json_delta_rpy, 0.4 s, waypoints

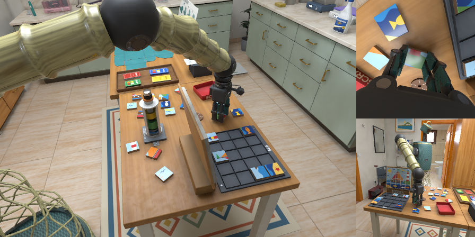R 903 -448 25, 0 0 -100, -97 -24 0, 45. Base. Camera 238 -891 653, 53 57 -63, 70 -71 -6

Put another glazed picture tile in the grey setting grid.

{"arm": {"position": {"x": -0.8, "y": 0.3, "z": 7.1}, "rotation": {"roll": -0.1, "pitch": 0.0, "yaw": 0.0}, "grip": 0.27}, "base": {"forward": 0.1, "left": 0.0, "turn_left": 0.0}}
